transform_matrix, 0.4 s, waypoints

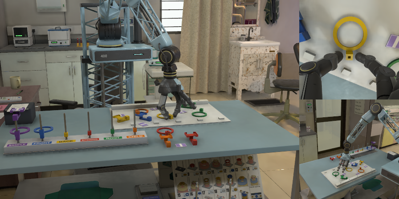R 661 177 30, -1 3 -100, -39 92 3, 27, tips 0 -26 176, 30 125 157, 0 24 178, -30 125 157. Base. Camera 2092 -330 524, -93 26 -27, 27 96 -1
matrix: -0.922 -0.388 -0.009 0.661 -0.388 0.921 0.032 0.177 -0.004 0.033 -0.999 0.030; gripper: 0.027; thumb: 0.000 -0.026 0.176; index: 0.030 0.125 0.157; middle: 0.000 0.024 0.178; ring: -0.030 0.125 0.157
base: 0.000 0.000 0.000

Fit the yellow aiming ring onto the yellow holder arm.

matrix: -0.921 -0.388 -0.011 0.660 -0.388 0.921 0.035 0.177 -0.004 0.036 -0.999 0.027; gripper: 0.012; thumb: 0.000 -0.018 0.176; middle: 0.000 0.018 0.178
